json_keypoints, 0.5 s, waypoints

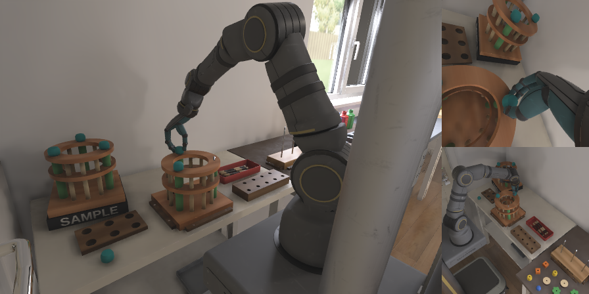R 522 36 169, -19 -11 -98, 83 51 -22, 21, tips 12 22 104, 20 56 105, 5 55 105. Base. Camera -122 392 442, 73 -60 -34, -62 -78 3
{"arm": {"points": [544.6, 49.6, 286.4, 505.3, 25.5, 173.8, 539.3, 46.3, 164.9], "thumb": [12.0, 22.2, 104.3], "index": [20.0, 55.6, 105.0], "middle": [5.3, 55.5, 105.3]}, "base": [0.0, 0.0, 0.000]}

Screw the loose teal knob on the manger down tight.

{"arm": {"points": [541.6, 18.3, 286.1, 512.4, 42.8, 171.6, 531.5, 26.4, 166.1], "thumb": [14.4, 35.3, 100.5], "index": [19.3, 50.2, 103.4], "middle": [5.1, 49.6, 103.4]}, "base": [-0.1, 0.0, 0.000]}
